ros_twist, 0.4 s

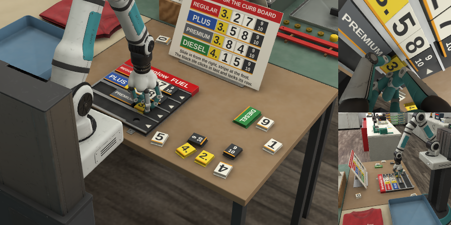R 460 29 33, -1 -2 -100, -8 -100 2, 40, tips 0 -28 147, -20 7 93, 15 23 148, -15 24 149, 13 4 121. Base. Camera -823 -895 1280, 65 42 -63, 54 -84 0

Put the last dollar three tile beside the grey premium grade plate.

twist: {linear: {x: 0.001, y: 0.001, z: 0.000}, angular: {x: 0.00, y: 0.00, z: 0.00}}
gripper: {position: 0.058}
thumb: {thumb_x: 0.000, thumb_y: -0.092, thumb_z: 0.019}
index: {index_x: 0.000, index_y: 0.000, index_z: 0.000}
middle: {middle_x: 0.022, middle_y: 0.049, middle_z: 0.015}
ring: {ring_x: -0.025, ring_y: 0.058, ring_z: 0.019}
little: {little_x: 0.000, little_y: 0.000, little_z: 0.000}
cmd_vel: {linear: {x: 0.000, y: 0.000}, angular: {z: 0.000}}
